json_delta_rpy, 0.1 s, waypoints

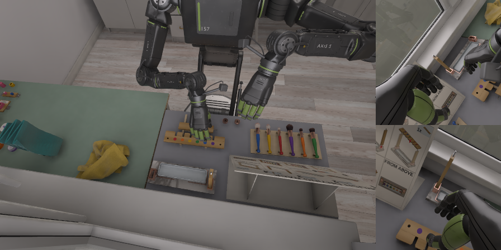R 440 22 130, 0 26 -97, 100 3 1, 44, tips 15 18 124, 21 76 125, 4 76 125, -13 76 122, -27 78 109. L 411 145 291, 0 0 -100, -92 40 0, 38, tips 15 -20 125, 21 -73 125, 4 -73 126, -12 -74 122, -27 -76 109. Base. Camera 819 71 871, -46 -17 -87, -20 98 -8

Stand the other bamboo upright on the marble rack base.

{"right": {"position": {"x": -33.3, "y": 1.5, "z": -29.2}, "rotation": {"roll": -13.5, "pitch": 0.0, "yaw": 0.7}, "grip": 0.46, "thumb": {"thumb_x": -0.1, "thumb_y": -0.3, "thumb_z": 0.0}, "index": {"index_x": 0.0, "index_y": -0.1, "index_z": 0.0}, "middle": {"middle_x": 0.1, "middle_y": 0.7, "middle_z": 0.0}, "ring": {"ring_x": 0.0, "ring_y": -0.2, "ring_z": 0.0}, "little": {"little_x": 0.2, "little_y": 1.5, "little_z": -0.1}}, "left": {"position": {"x": 0.2, "y": -0.2, "z": 0.5}, "rotation": {"roll": 0.0, "pitch": -0.2, "yaw": 0.6}, "thumb": {"thumb_x": -0.3, "thumb_y": 0.3, "thumb_z": 0.5}, "index": {"index_x": 0.0, "index_y": -0.2, "index_z": 0.0}, "middle": {"middle_x": 0.0, "middle_y": 0.1, "middle_z": 0.0}, "ring": {"ring_x": 0.0, "ring_y": -0.3, "ring_z": 0.0}, "little": {"little_x": 0.1, "little_y": 0.2, "little_z": 0.0}}, "base": {"forward": 0.0, "left": 0.3, "turn_left": 0.0}}
